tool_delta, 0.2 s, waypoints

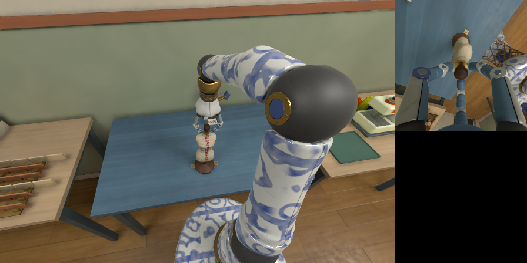R 37 496 455, 0 100 0, 11 0 -99, 35, tips 0 -26 146, 22 12 147, -22 12 146. Base. Camera 803, 0 76 66, 100 0 0

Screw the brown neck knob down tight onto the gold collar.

R500500500500500502491t500505500i495498500m504498500 B500500500
